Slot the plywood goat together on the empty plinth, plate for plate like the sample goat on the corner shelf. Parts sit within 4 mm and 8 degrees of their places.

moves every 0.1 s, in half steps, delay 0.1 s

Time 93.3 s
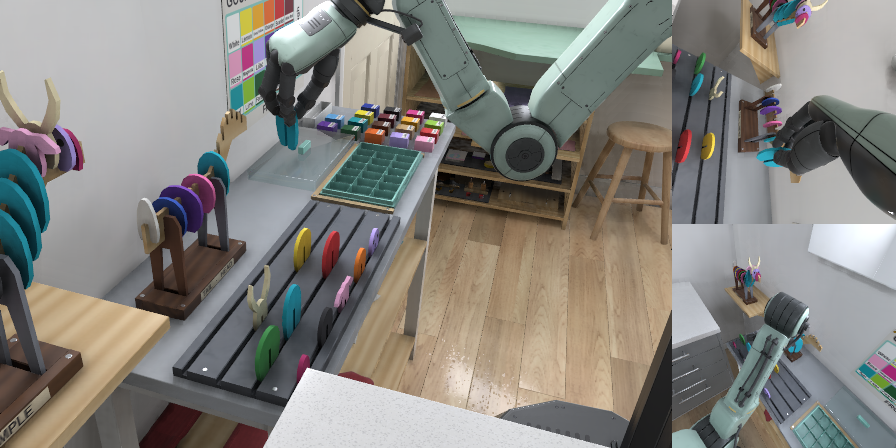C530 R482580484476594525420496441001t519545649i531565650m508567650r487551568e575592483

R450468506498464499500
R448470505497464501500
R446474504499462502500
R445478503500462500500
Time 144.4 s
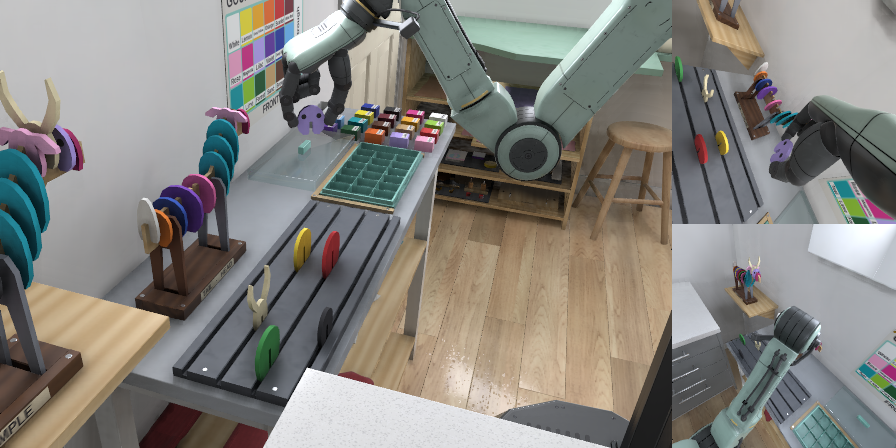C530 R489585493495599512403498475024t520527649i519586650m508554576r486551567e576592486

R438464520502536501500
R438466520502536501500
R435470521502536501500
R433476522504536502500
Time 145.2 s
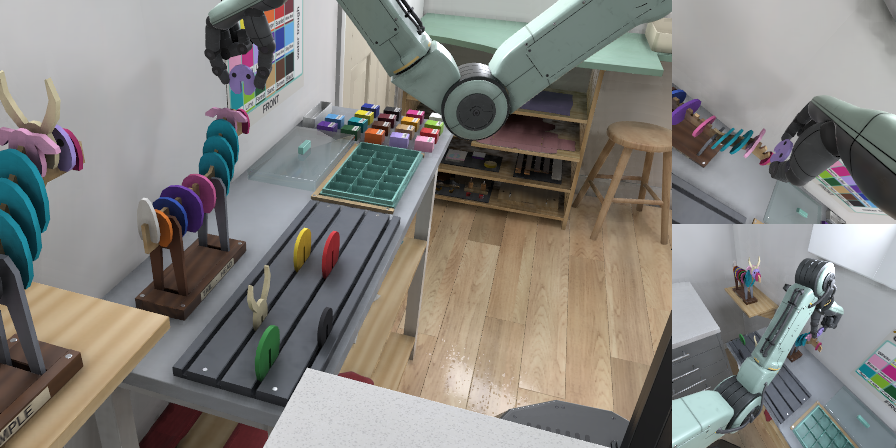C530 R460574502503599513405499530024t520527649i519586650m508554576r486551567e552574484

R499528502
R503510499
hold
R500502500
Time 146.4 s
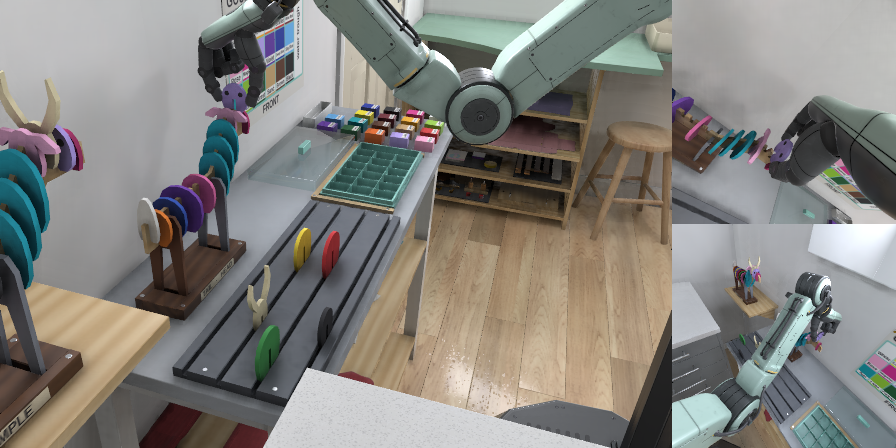C530 R458583503502599513405498532024t520527649i519586650m508554576r486551567e555577483

R502524501
R500524500
R500524500
R500524500
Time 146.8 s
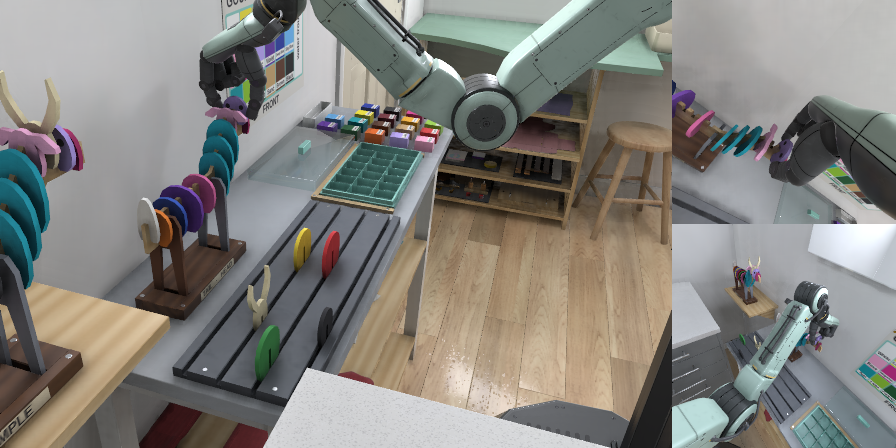C530 R458588503502599513405498532024t520527649i519586650m508554576r486551567e558580483

R500514500
hold
hold
hold
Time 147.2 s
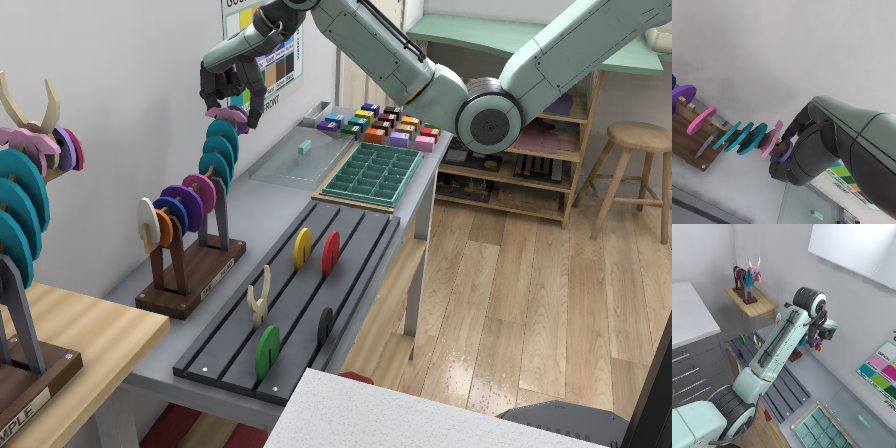C530 R458591503502599513405498532024t520527649i519586650m508554576r486551567e559581483

Rt501508499i501493499r500501500
Rt500502500i500498500r500501500
Rt500499500i500501500r500499500
Rr500499500
Rt500499500i500501500
Rt500499500
Rt500497500i500503500
Rt500496500i500504500
Ri500503500m500499503r500499502
Rm500499507r500499506
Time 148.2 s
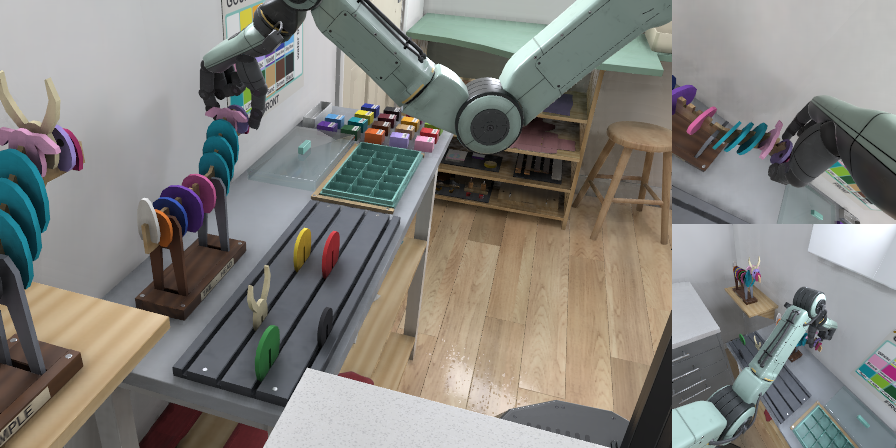C530 R458591503502599513405498532029t519523649i519590650m508554576r486551567e559581483

R500494500m500500507r501498509
R500472500m500500507
R502448496500498500500m500500506r500499506
R510432480500490500500m500499505
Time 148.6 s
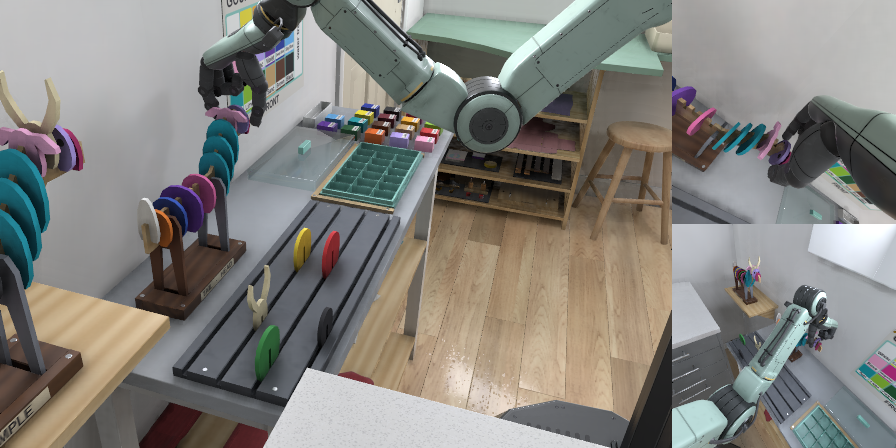C530 R458588503502599513405498532032t519521649i519592650m508553584r487548576e558580483

R520428461500480500500r500500502
R530450441500472500500
R538476425501466498500m500500501
R542496418499462497500
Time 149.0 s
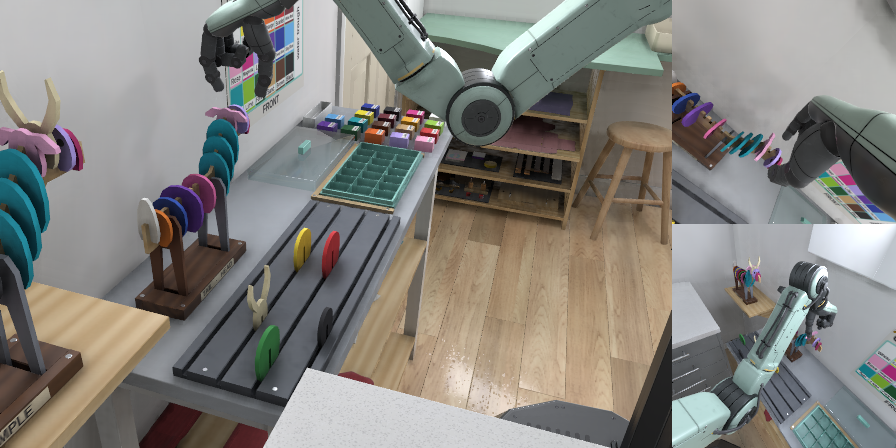C530 R462575495500599513402497519032t519521649i519592650m508552589r487548579e555577481

R542508418499462497500
R542516418498462499500
R542520418498464499500
R541526420499464497500
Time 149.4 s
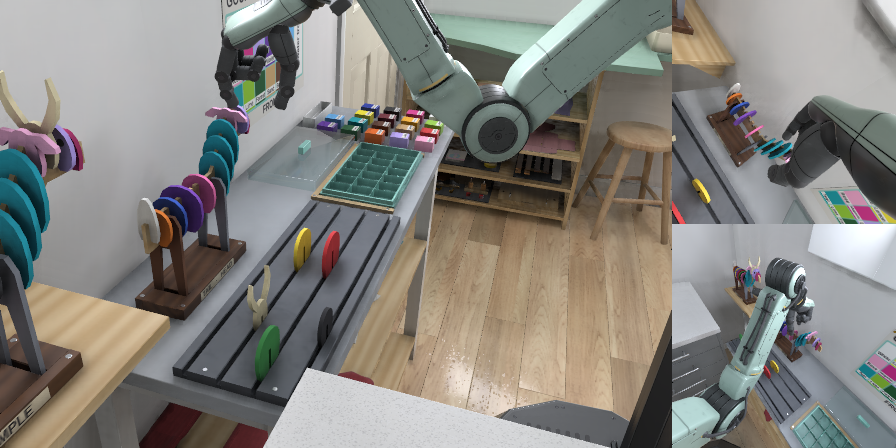C530 R470575479497599514400497494032t519521649i519592650m508552589r487548579e561583477

R540532422498462499500
R539536423498462499500
R540540426498462499500
R539544428498462499500
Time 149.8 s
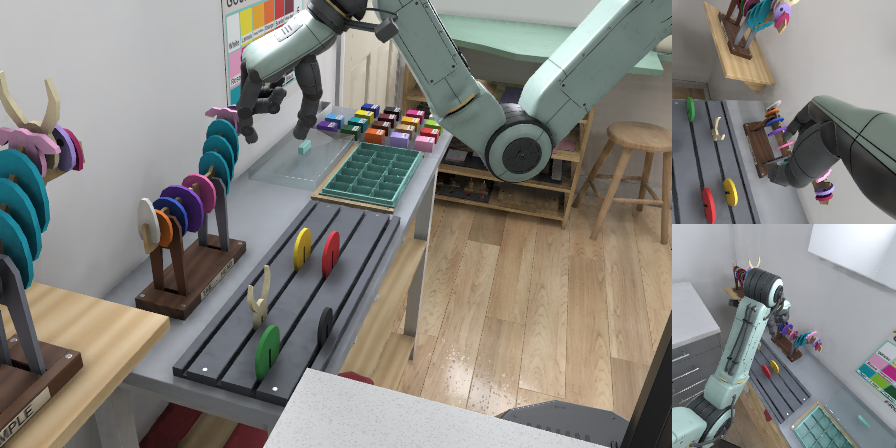C530 R480582459492599512407498462032t519521649i519592650m508552589r487548579e569588472

R537548427498462499500
R536552431498464499500
R534556434498464499500
R534560439500462500500
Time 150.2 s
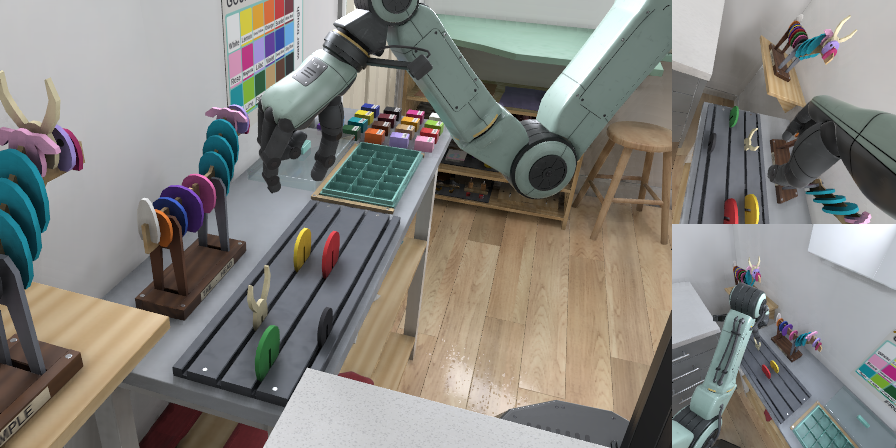C530 R488592443489599509422498438032t519521649i519592650m508552589r487548579e578593469

R531566444500462500500
R526572448498464499500
R524576454498464499500
R521582464498462499500
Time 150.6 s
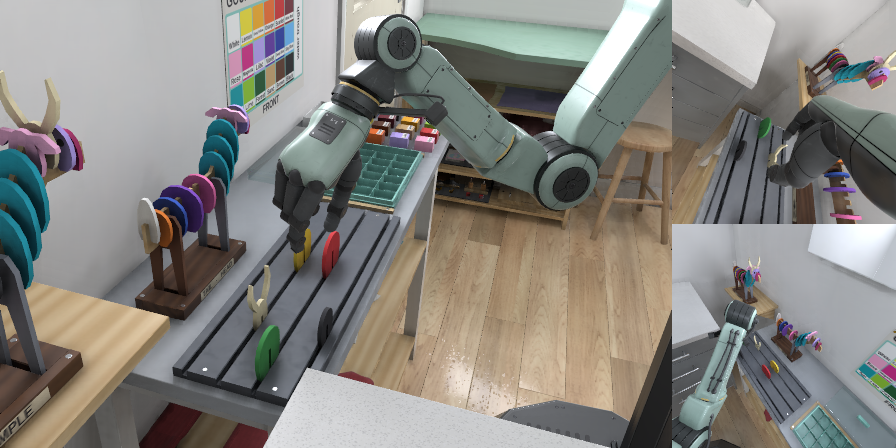C530 R495606430487599507443498418032t519521649i519592650m508552589r487548579e585597468

R516586472498464499500
R508588484497476501500
R504584493499486502500
R503564499
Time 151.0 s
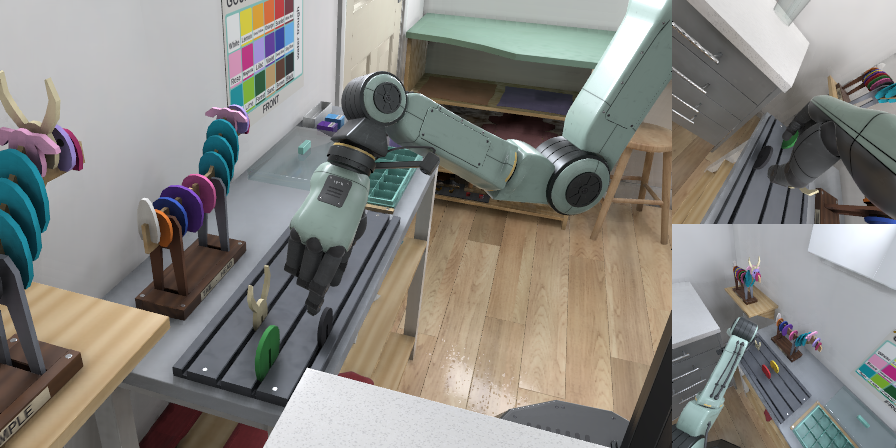C530 R498623424486599503464498407032t519521649i519592650m508552589r487548579e590599469

R502542501500498500500
R502520501
R500506500
hold
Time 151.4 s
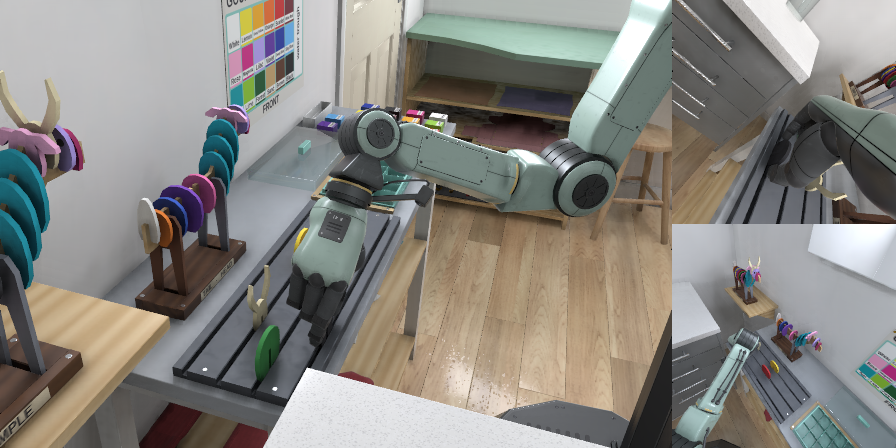C530 R499635423486599503468498405032t519521649i519592650m508552589r487548579e593600469

hold
R500498500t500503500i500498500
Rt500505500i500495500
R500498500t500505500i500495500
Rt500505500i500495500
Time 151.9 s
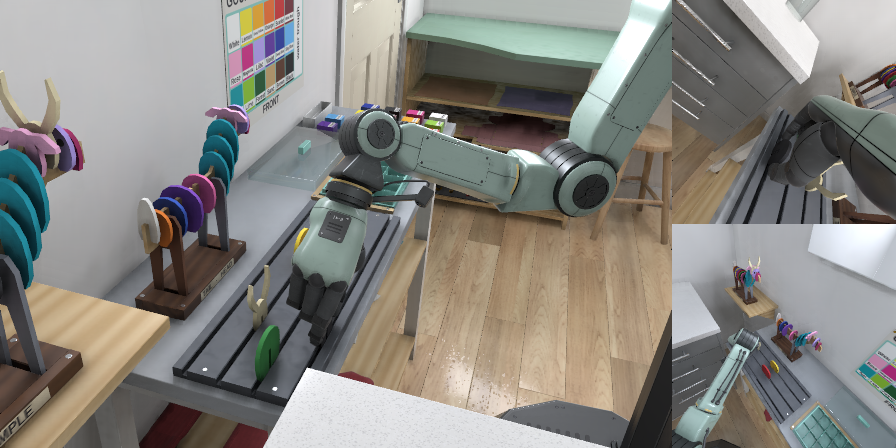C530 R498635423486599503468498405027t519524649i519589650m508552589r487548579e593600469

Rt500501500i500498500
R500496500t500505499i501494499m500500498r500500499
R499474502500502500500t501509498i502490498m500499496r500500496
R498452504500508500500t501510498
R490440511500520500500t501511498i501490498m500500496r500500496
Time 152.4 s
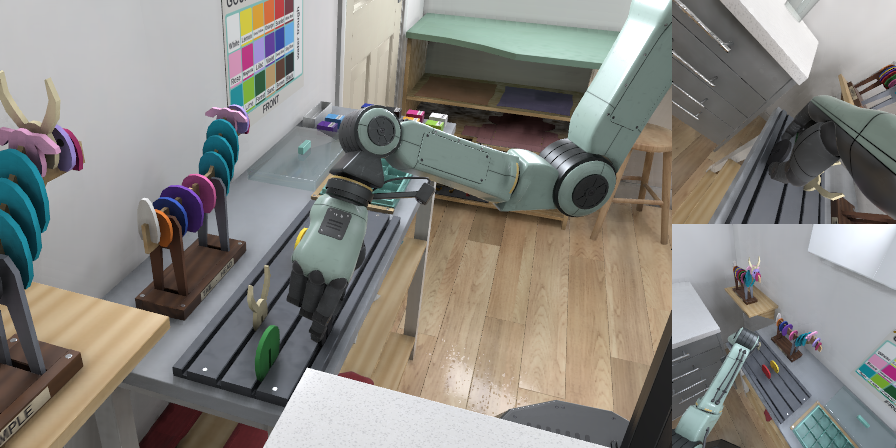C530 R498633423486599503467498406025t519525649i520587650m508552587r487548578e592600469

R482438518500530500500m500500496r500500497
R474440525500536500500m500500496r500500497
R469446529500538500500m500500496r500501497
R465450534500538500500
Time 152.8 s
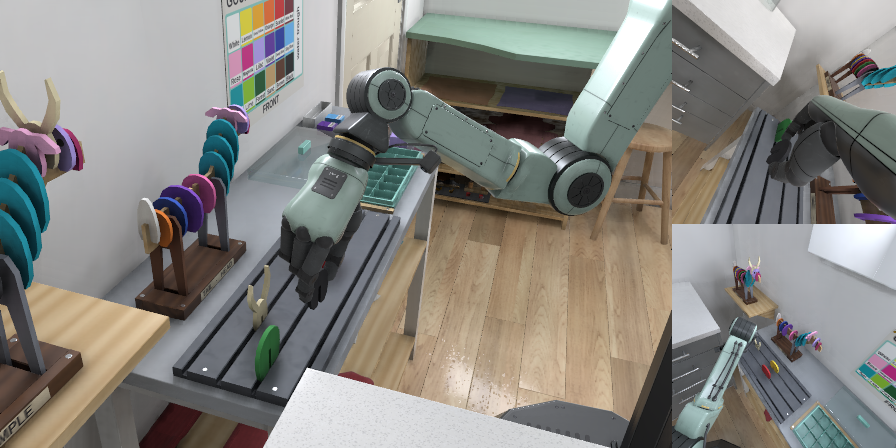C530 R495619427487599505448497414024t520526649i520587650m508551582r487548573e590599469

R463454537500536500500m500500496r500501497
R462458539500536500500
R459460540500538500500
R458464542502538501500m500502499r500501498
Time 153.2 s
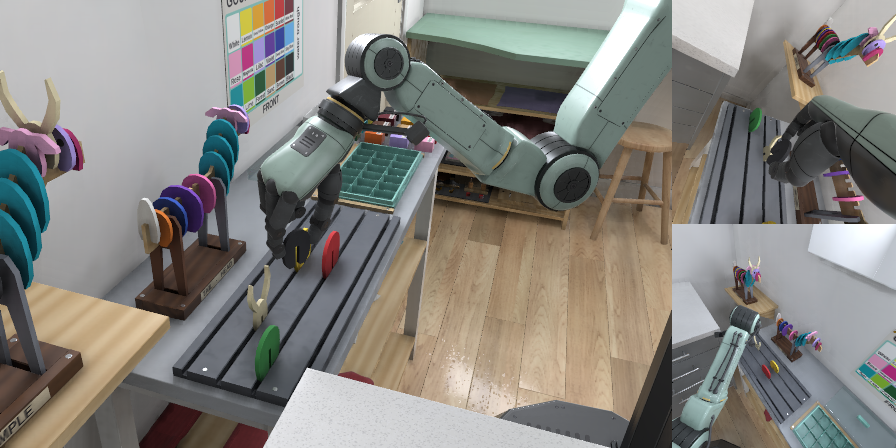C530 R487609435489599508426497433024t520526649i520587650m508552578r487549569e584597468

R458466542503536499500
R458468543501536498500
R455468544502538501500m500501499r500502499
R455470544502538501500
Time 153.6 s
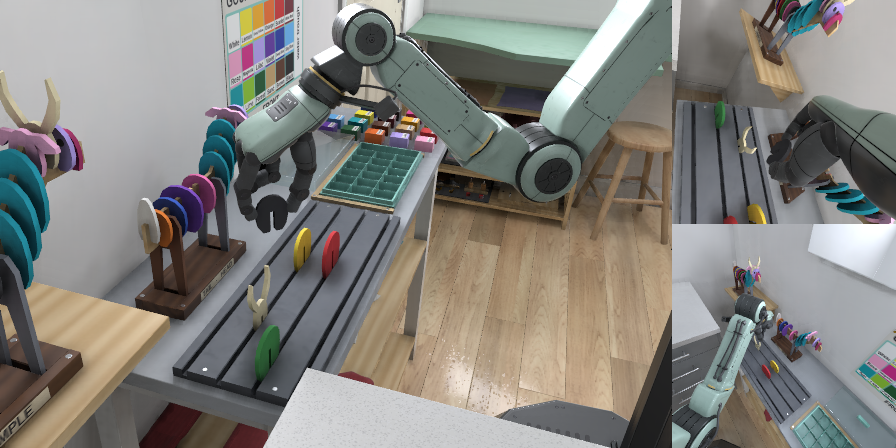C530 R477601445493599511410498457025t520526649i520587650m508553577r487550568e577593468

R457472545502536501500
R456474547502536501500
R454476546502538501500
R454476546502538501500
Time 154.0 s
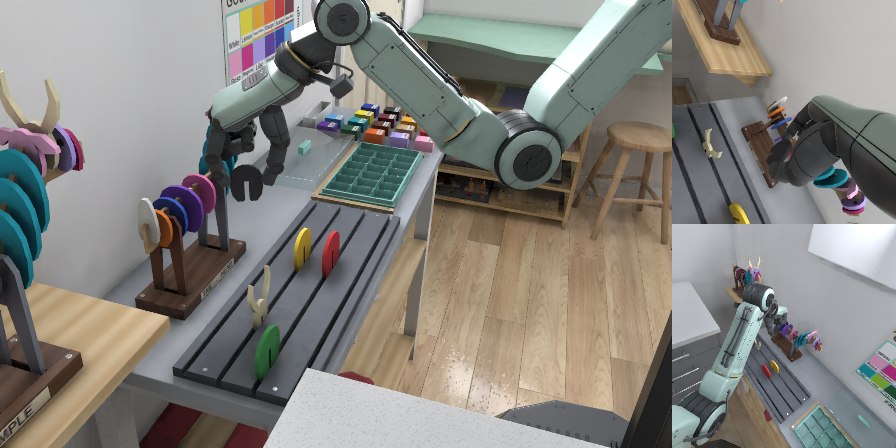C530 R467595455496599513401498485026t520526649i520587650m508554576r487552567e568587468

R454478546502536501500
R454480546502536501500
R451484547501536503500
R450496549501532503500
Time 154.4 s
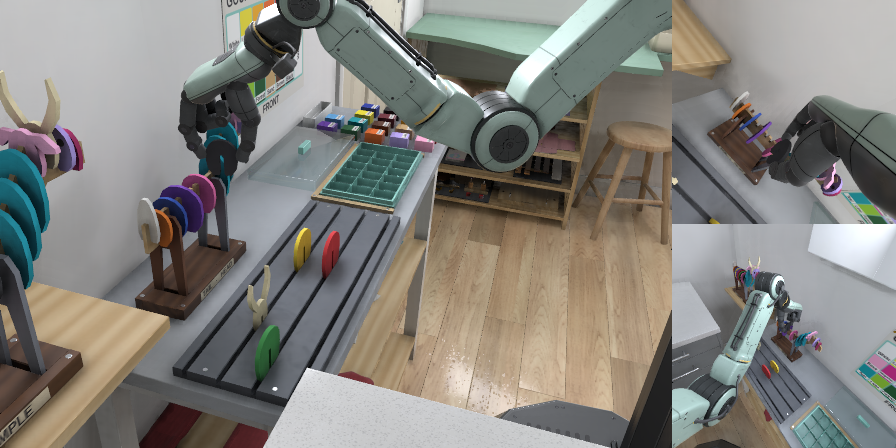C530 R457590466501599514401499514026t520526649i520587650m508554576r487552567e559580468

R456510547502524501500
R475530527502514501500
R492542507
R501530498
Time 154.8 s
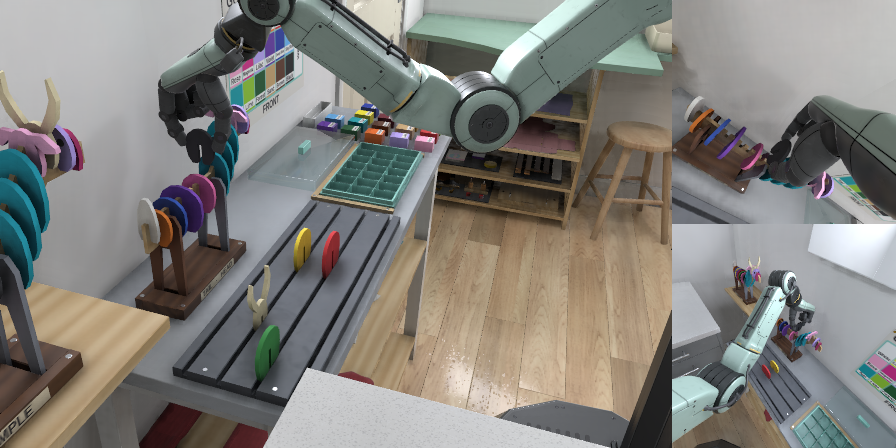C530 R448592475503599513406498533026t520526649i520587650m508554576r487552567e553575469

hold
R500502500
hold
hold
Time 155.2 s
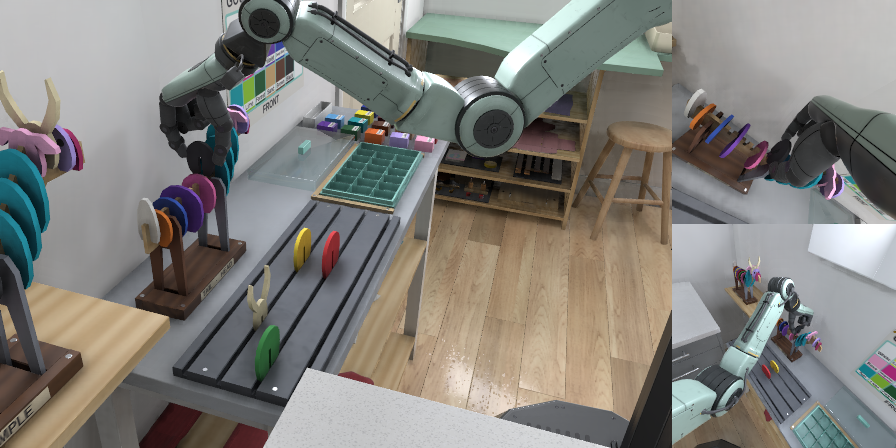C530 R448596475502599514406498533026t520526649i520587650m508554576r487552567e554576469

hold
R503502499500498500500
R505504498500496500500
R503514499
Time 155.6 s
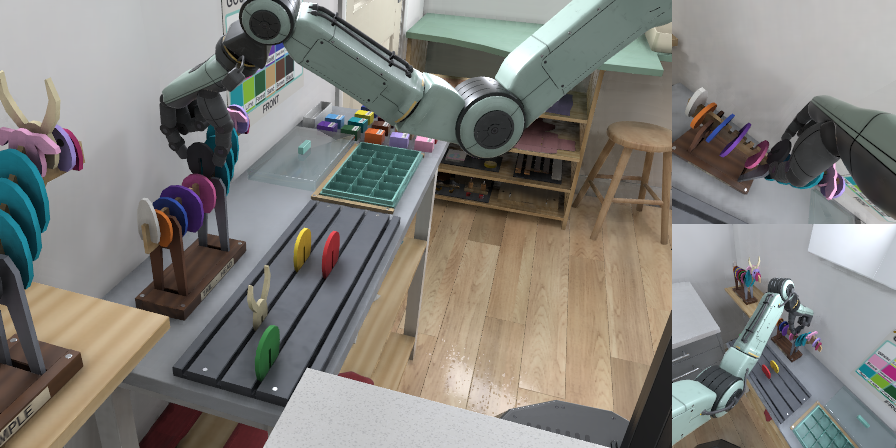C530 R449596475502599514405498532026t520526649i520587650m508554576r487552567e554577469

R500522500
R500528500
R502528501
R502526501
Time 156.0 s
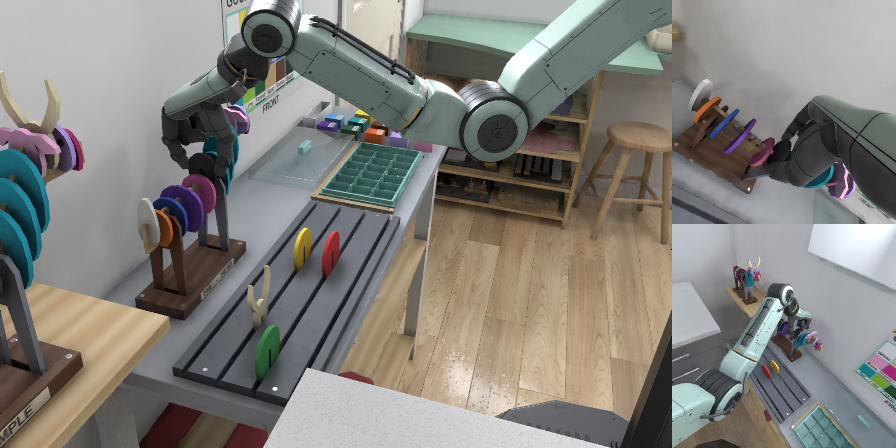C530 R449601475502599514405498531026t520526649i520587650m508554576r487552567e556578469

R500526500
R500526500
R500524500
R500514500
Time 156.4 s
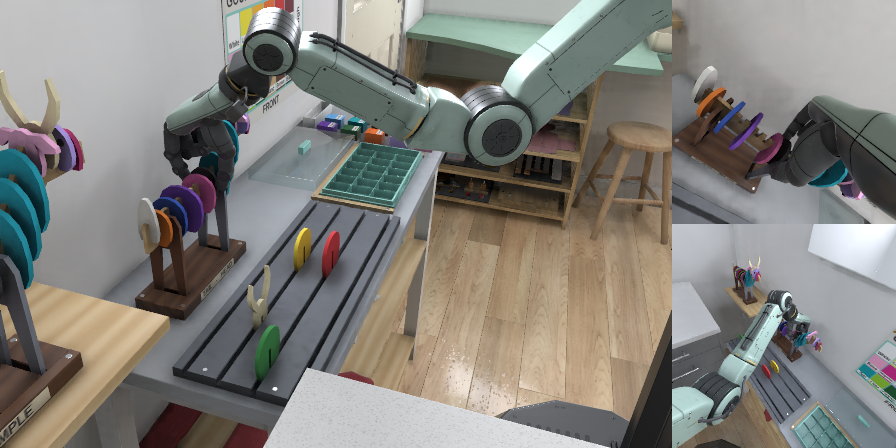C530 R449607475502599514405498531026t520526649i520587650m508554576r487552567e558580470

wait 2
Rt500508499i501492499
Rt500503500i500497500
Rt500499500i500501500
hold
Rt500499500i500501500
Rt500499500i500501500
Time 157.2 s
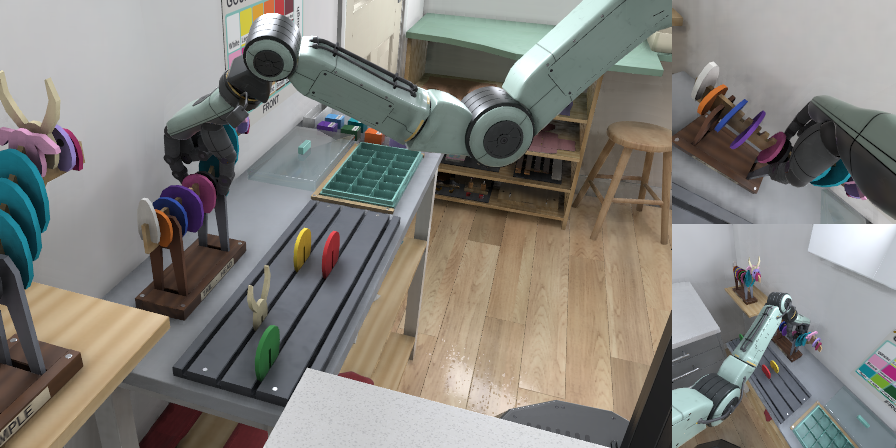C530 R449608475502599514405498531028t519524649i519588650m508554576r487552567e558580470

Rt500497500i500503500
Rt500493500i500506500m500499504r500498504
Rt500491500i500509500m500498508r500498506
Rt500491500i500509500m500498509r500499506
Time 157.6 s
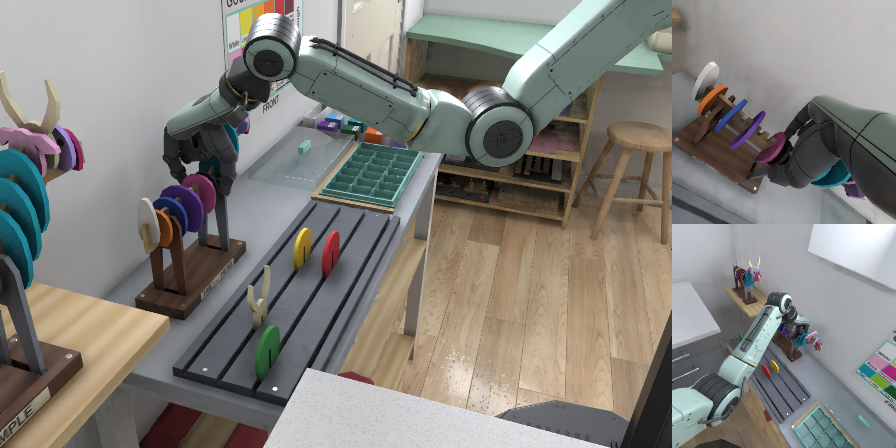C530 R449608475502599514405498531035t519519649i519593650m508553578r487551569e558580470

Rm500500507r500499507
Rm500500506r500499506
Rr500498505
hold
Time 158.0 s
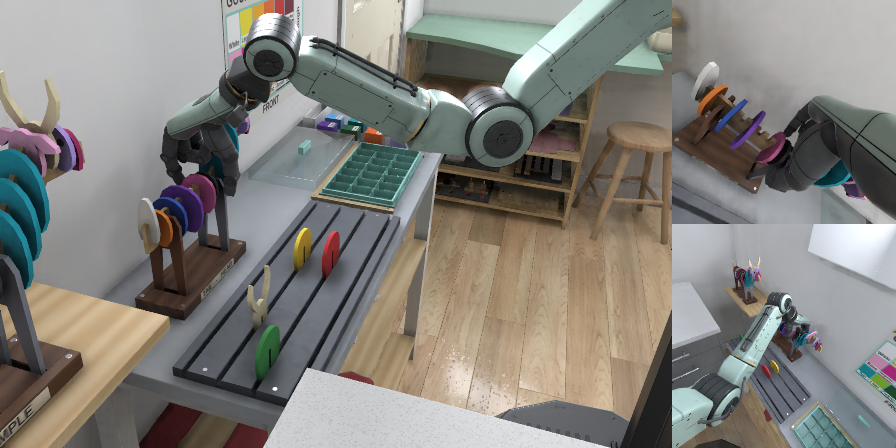C530 R449608475502599514405498531045t519512649i519601650m508552588r487549578e558580470

R500496500
R500476500
R503454499500498500500
R512446499500488500500
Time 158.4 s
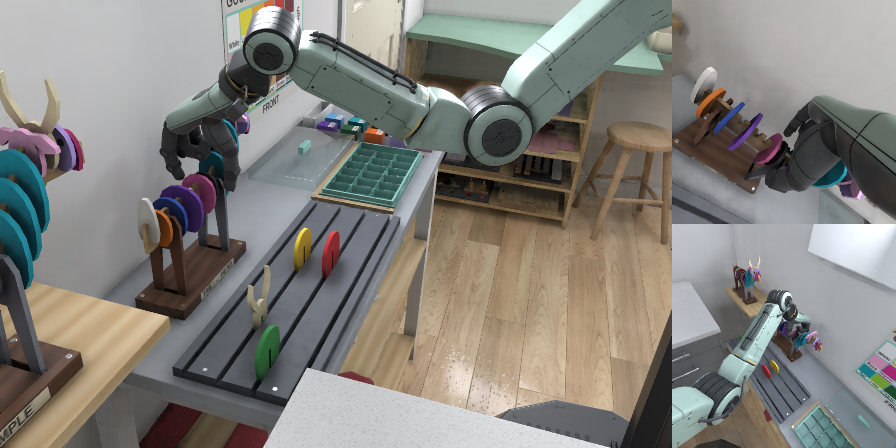C530 R449605475502599514405497531046t519512649i519601650m508552589r487548579e558580470

R523450498500476500500
R533466497498468499500
R540486496498466499500
R542500497500464500500
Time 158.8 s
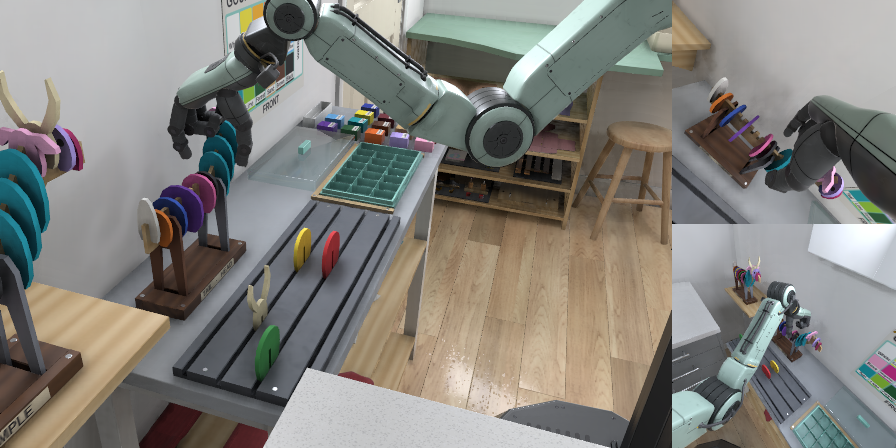C530 R454595474499599514401497512046t519512649i519601650m508552589r487548579e559581472

R545506496501464498500
R543510495499464497500
R542512497498464499500
R542516497498464499500
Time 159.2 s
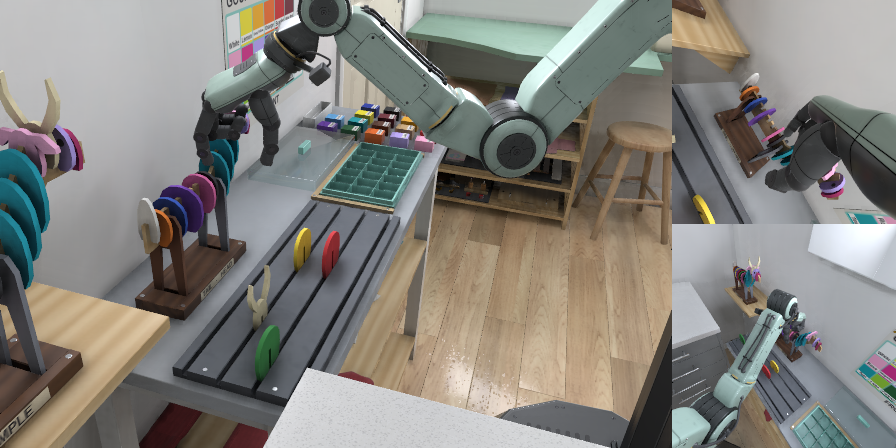C530 R464597473495599514401497484046t519512649i519601650m508552589r487548579e567587475

R540520496499464497500
R539522495499464497500
R538524497498464499500
R538524497500464500500
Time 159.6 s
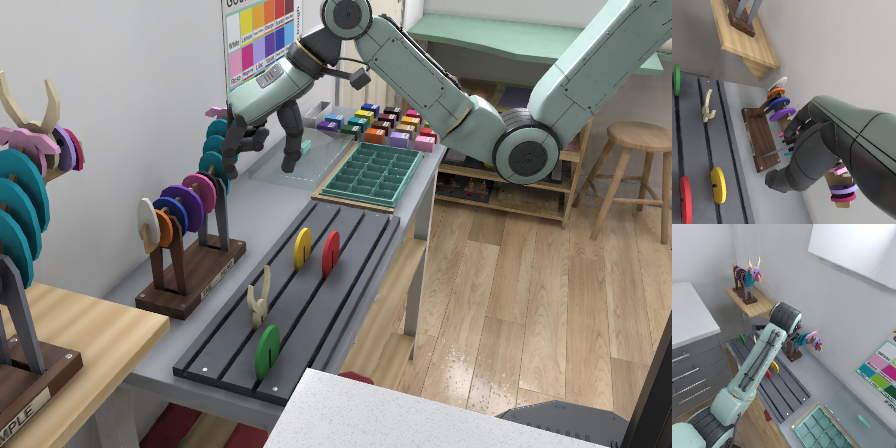C530 R473601472492599512409497458046t519512649i519601650m508552589r487548579e573591479

R535526498500464500500
R533530497499464497500
R532532499499464497500
R528532498498466499500
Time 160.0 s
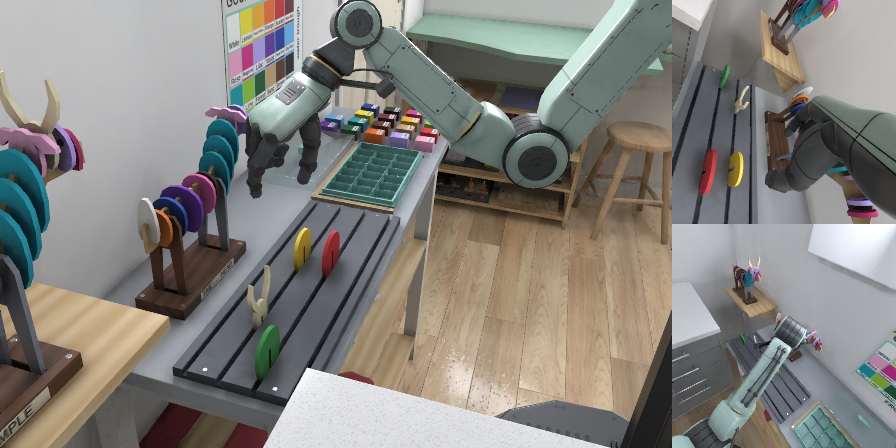C530 R480607471489599509425497434046t519512649i519601650m508552589r487548579e579594481

R525534499498466499500
R523536498501464498500
R521538499501464498500
R516542499498464499500
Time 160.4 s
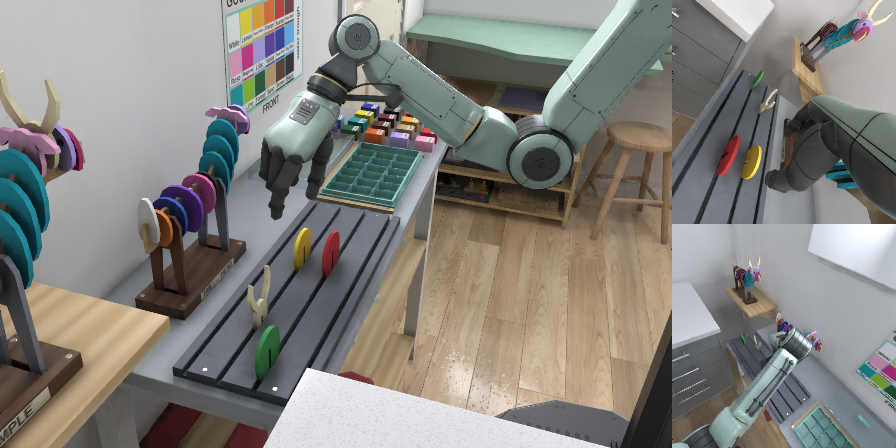C530 R486615471487599506446498416046t519512649i519601650m508552589r487548579e582595483

R512544499498466499500
R509554500500476500500
R504562500500484500500
R502554501
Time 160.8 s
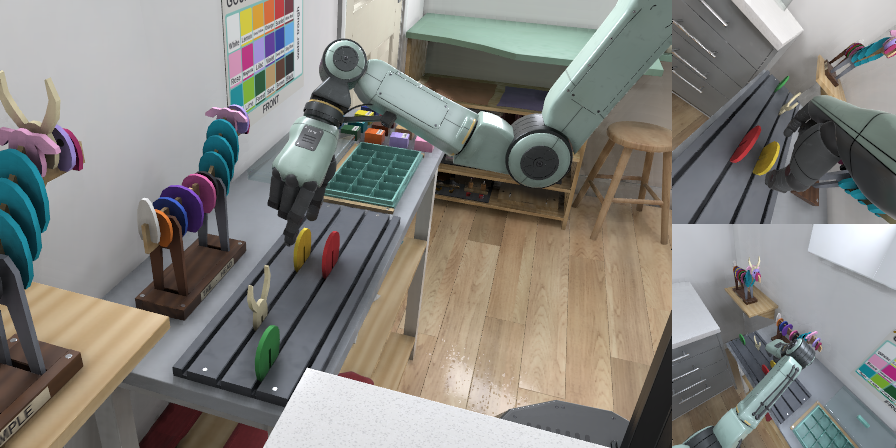C530 R488626471486599502466497406046t519512649i519601650m508552589r487548579e582595484

R500538500
R500520500
hold
R502500501
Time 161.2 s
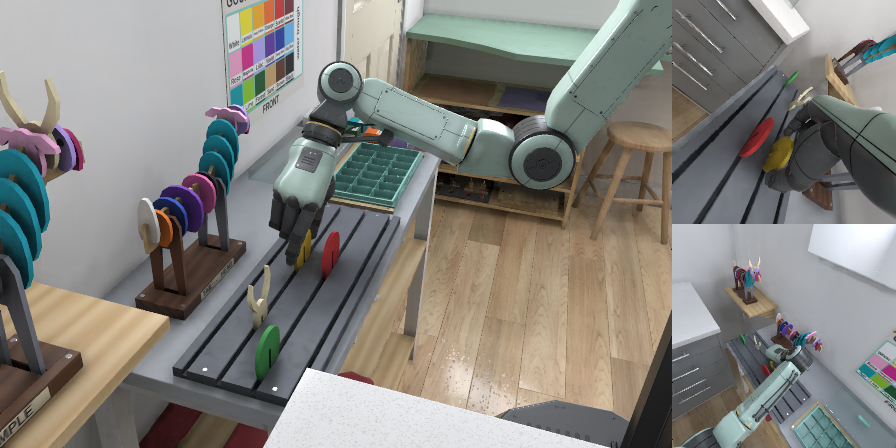C530 R488633471486599502468497405046t519512649i519601650m508552589r487548579e583596484

hold
Rt500502500i500498500
Rt500505500i500495500
Rt500505500i500495500
